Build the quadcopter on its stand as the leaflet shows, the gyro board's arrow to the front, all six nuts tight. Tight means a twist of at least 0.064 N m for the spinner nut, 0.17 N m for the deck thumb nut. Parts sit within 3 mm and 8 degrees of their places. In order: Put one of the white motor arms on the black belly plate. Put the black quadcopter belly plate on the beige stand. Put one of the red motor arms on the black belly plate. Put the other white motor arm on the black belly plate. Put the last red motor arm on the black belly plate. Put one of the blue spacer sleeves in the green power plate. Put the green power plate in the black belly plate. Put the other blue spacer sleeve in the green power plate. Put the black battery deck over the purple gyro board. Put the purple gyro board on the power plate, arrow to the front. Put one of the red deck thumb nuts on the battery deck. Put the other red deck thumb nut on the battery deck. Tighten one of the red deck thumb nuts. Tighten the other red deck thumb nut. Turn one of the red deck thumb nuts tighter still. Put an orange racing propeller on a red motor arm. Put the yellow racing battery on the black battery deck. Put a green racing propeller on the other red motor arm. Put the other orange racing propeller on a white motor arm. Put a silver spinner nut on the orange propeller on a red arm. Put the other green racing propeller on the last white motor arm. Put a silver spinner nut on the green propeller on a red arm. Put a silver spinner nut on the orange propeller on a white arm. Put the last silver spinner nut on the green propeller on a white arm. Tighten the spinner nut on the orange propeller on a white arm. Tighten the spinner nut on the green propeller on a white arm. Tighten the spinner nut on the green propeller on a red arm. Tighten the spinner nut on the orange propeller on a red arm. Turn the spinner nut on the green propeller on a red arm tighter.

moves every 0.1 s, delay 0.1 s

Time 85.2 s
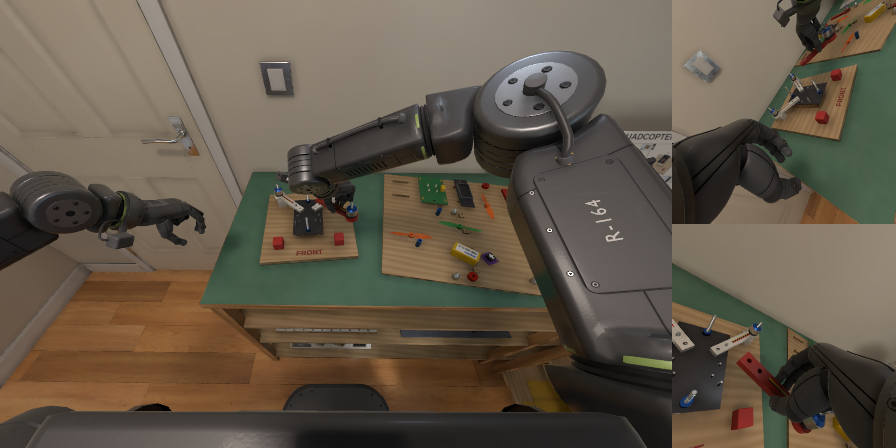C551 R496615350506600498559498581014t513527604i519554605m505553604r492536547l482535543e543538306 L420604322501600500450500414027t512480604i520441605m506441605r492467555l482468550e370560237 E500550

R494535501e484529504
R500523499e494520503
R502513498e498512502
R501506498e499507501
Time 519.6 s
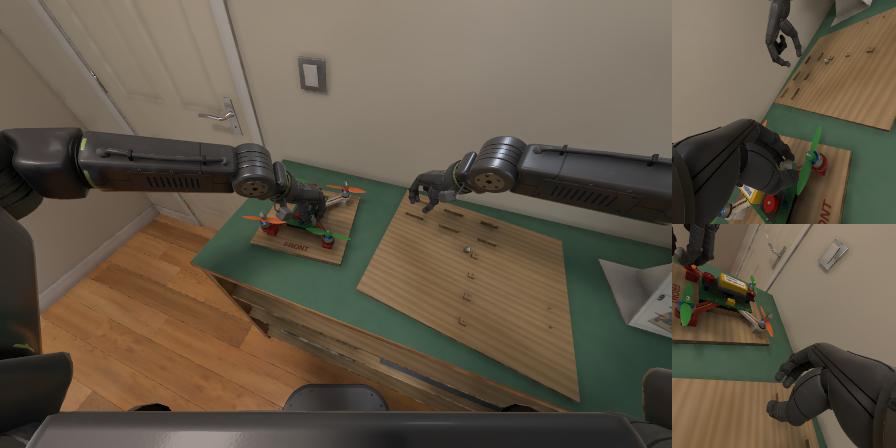C551 R558605340499600502455498589024t513521604i521558605m505558605r492533555l482533550e618548268 L491611338499600500422499438009t513471604i519450605m505450605r492464547l482465543e405542296 E500550

R550497452498496499500 L516520503
R549497453498496499500 L505514501
R543497458499496500500 L500508499t500491497i499506498m501504499
R534498467499497500500 L499504499500500500500t500493498i499505498m501503499
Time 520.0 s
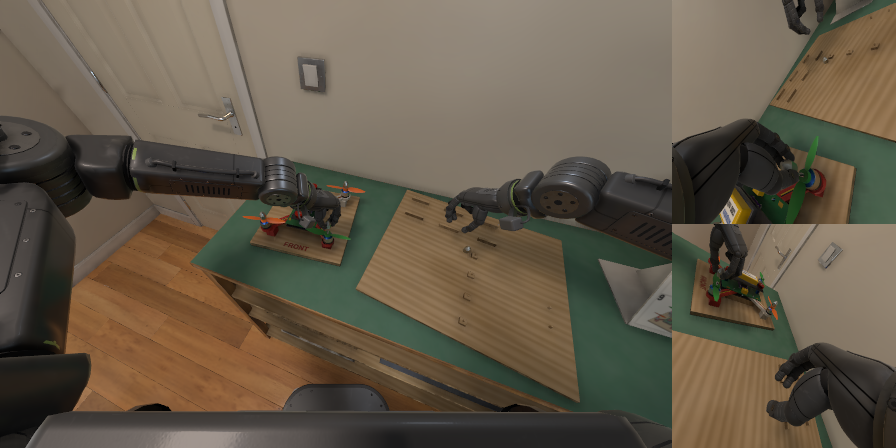C551 R575604325499600501451499587024t513521604i521558605m505558605r492533555l482533550e627556244 L494616339500600500422500437009t513472604i519450605m505450605r492464547l482465543e409546299 E500550

R522499478499498500500 L499503499
R511500488 L499503500
R504500495 L499503500
L499502500
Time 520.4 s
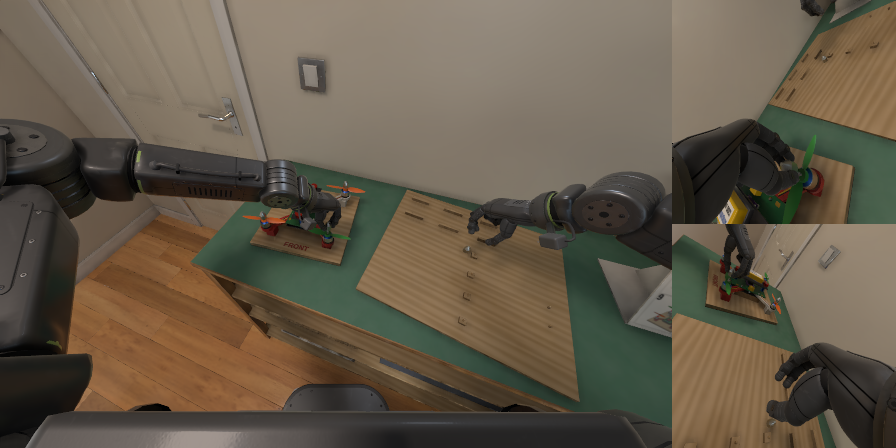C551 R579604321499600500450499587024t513521604i521558605m505558605r492533555l482533550e628560236 L494617339500600500422500438009t513472605i519450605m506450605r492464547l482465543e410547299 E500550

L499501499
L499501499
hold
hold
